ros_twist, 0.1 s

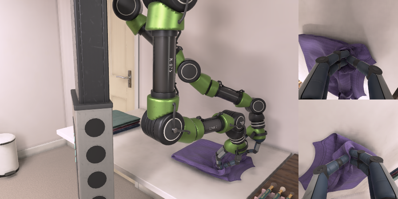R 423 -67 54, -17 36 -92, -91 30 29, 0, tips 0 -7 141, 12 10 145, -12 9 144. L 602 20 54, -17 37 -91, 40 -82 -41, 0, tips 0 4 141, 12 -6 144, -12 -6 144. Base. Camera -203 -886 590, 32 92 -25, 95 -33 1

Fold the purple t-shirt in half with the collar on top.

right_twist: {linear: {x: -0.001, y: -0.004, z: -0.003}, angular: {x: -0.09, y: -0.05, z: -0.01}}
right_gripper: {position: 0.000}
right_thumb: {thumb_x: 0.000, thumb_y: -0.086, thumb_z: 0.046}
right_index: {index_x: 0.000, index_y: 0.075, index_z: 0.031}
right_middle: {middle_x: 0.000, middle_y: 0.075, middle_z: 0.035}
left_twist: {linear: {x: 0.004, y: -0.002, z: -0.007}, angular: {x: -0.06, y: -0.01, z: -0.04}}
left_gripper: {position: 0.007}
left_thumb: {thumb_x: 0.000, thumb_y: 0.087, thumb_z: 0.027}
left_index: {index_x: 0.000, index_y: -0.072, index_z: 0.022}
left_middle: {middle_x: 0.000, middle_y: -0.071, middle_z: 0.022}
cmd_vel: {linear: {x: 0.000, y: 0.000}, angular: {z: 0.00}}
